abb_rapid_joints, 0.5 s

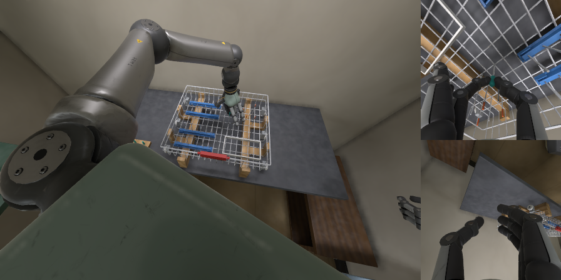R joints 111 98 -113 107 -54 18 -44, 493 -451 267, 46 45 -76, -81 57 -16, 25, tips 0 -22 145, 23 20 147, 0 21 146, -23 20 147. L joints 95 33 -115 75 -64 13 21, 625 231 152, 3 -11 -99, 39 91 -9, 2, tips 0 14 144, 23 -85 142, 0 -6 145, -23 -79 145. Torso joints 851. Base. Camera 111 35 734, 45 29 -85, 54 -84 0
T_ROB_R: MoveAbsJ [110.9,97.6,-113.0,107.1,-54.3,18.4,-43.6], vmax, fine, tool0;
T_ROB_R: g_MoveTo 25.0;
T_ROB_R: Set_thumb [0.0,-22.0,144.9];
T_ROB_R: Set_index [23.0,20.3,146.6];
T_ROB_R: Set_middle [0.0,20.6,146.3];
T_ROB_R: Set_ring [-23.0,20.4,146.5];
T_ROB_L: MoveAbsJ [95.3,32.9,-114.9,75.4,-63.8,13.3,21.2], vmax, fine, tool0;
T_ROB_L: g_MoveTo 2.5;
T_ROB_L: Set_thumb [0.0,13.8,143.5];
T_ROB_L: Set_index [23.0,-85.3,142.3];
T_ROB_L: Set_middle [0.0,-6.4,145.4];
T_ROB_L: Set_ring [-23.0,-78.9,144.6];
Set_torso [851.4];
Set_base [0.0,0.0,0.0];

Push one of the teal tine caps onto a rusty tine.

T_ROB_R: MoveAbsJ [111.0,97.5,-112.9,107.1,-54.4,18.4,-43.5], vmax, fine, tool0;
T_ROB_R: Set_index [23.0,21.1,146.4];
T_ROB_R: Set_middle [0.0,20.4,146.3];
T_ROB_R: Set_ring [-23.0,20.6,146.6];
T_ROB_L: MoveAbsJ [95.3,33.0,-114.8,75.4,-64.1,13.7,21.2], vmax, fine, tool0;
T_ROB_L: g_MoveTo 0.0;
T_ROB_L: Set_thumb [0.0,-1.4,136.4];
T_ROB_L: Set_index [23.0,-87.8,141.2];
T_ROB_L: Set_middle [0.0,16.5,132.5];
T_ROB_L: Set_ring [-23.0,-78.3,145.2];
Set_base [0.0,0.1,0.0];
